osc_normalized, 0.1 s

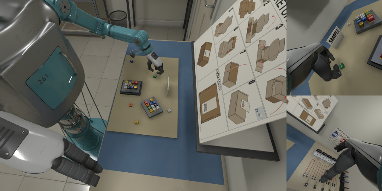R 472 -287 529, 0 0 -100, 100 0 0, 96, tips 15 -12 123, 21 106 124, 4 106 125. L 454 361 46, 0 0 -100, -97 23 0, 10, tips 18 -29 106, 18 -64 108, 6 -43 74. Base. Camera 628 -307 818, -20 52 -83, 95 32 -3

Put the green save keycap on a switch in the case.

[0.000, 0.000, 0.000, 0.000, 0.000, 0.000, -1.00, 0.000, 0.000, 0.000, 0.000, 0.000, 0.000, 0.000, 0.000, 0.000, 0.000, 0.000, 0.000, 0.000, 0.000, 0.000, 0.81, 0.000, 0.000, 0.000, 0.000, 0.000, 0.000, 0.000, 0.000, 0.000, 0.000, 0.000, 0.000]
